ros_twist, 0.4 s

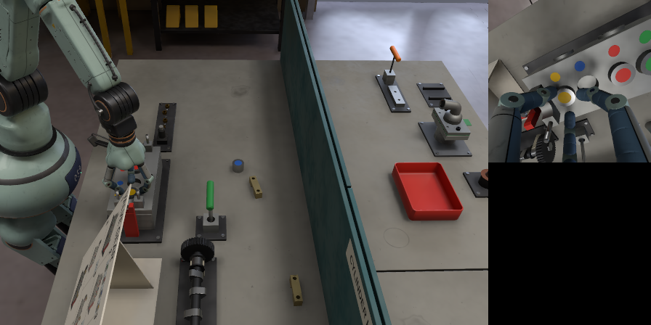R 287 -233 117, 0 -1 -100, 83 56 -1, 37, tips 0 -29 146, 18 9 146, -26 15 146. Base. Camera 499 -1082 977, 6 73 -68, 100 -6 3

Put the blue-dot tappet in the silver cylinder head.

twist: {linear: {x: 0.088, y: 0.054, z: 0.038}, angular: {x: 0.00, y: 0.00, z: -0.29}}
gripper: {position: 0.045}
thumb: {thumb_x: 0.000, thumb_y: -0.002, thumb_z: 0.001}
index: {index_x: 0.011, index_y: 0.009, index_z: 0.002}
middle: {middle_x: 0.000, middle_y: 0.000, middle_z: 0.000}
cmd_vel: {linear: {x: 0.000, y: 0.000}, angular: {z: 0.000}}
